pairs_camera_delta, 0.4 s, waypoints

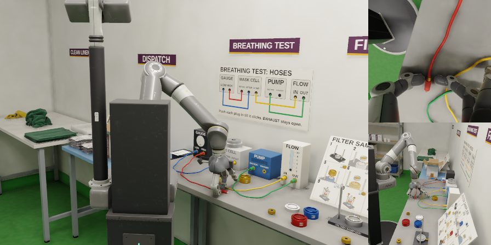R 165 313 1587, 6 97 23, 44 -24 86, 20, tips 0 -23 158, 30 125 157, 0 20 160, -30 126 156. Base. Camera 616, 1 -98 -19

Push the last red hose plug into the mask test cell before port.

position x=+0 y=+1 z=+0 grip=-14 thumb thumb_x=+0 thumb_y=+6 thumb_z=+1 index index_x=+0 index_y=+0 index_z=+0 middle middle_x=+0 middle_y=-9 middle_z=+0 ring ring_x=+0 ring_y=-1 ring_z=+1 | base forward=+0 left=+0 turn_left=+0.0
